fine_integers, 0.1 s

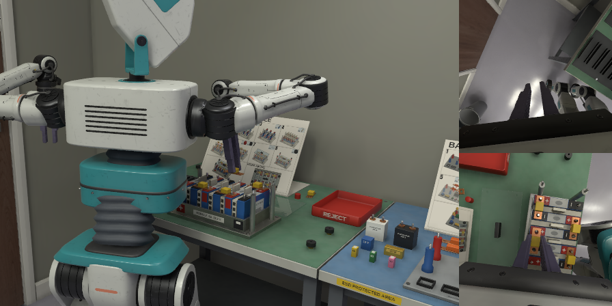R 318 -227 975, -8 -19 -98, -92 38 0, 21. L 300 431 1027, 0 0 -100, 30 -95 0, 22. Base. Camera -1157 -537 1399, 95 21 -24, 22 -97 3
31776,-22697,97544,16490,-24601,1691,2087,29999,43115,102747,-31056,-4726,-37,2208,0,0,0

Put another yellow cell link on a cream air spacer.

31696,-22813,96544,16446,-24622,1686,0,29977,43094,102722,-31056,-4729,-37,2208,-10,4,-1
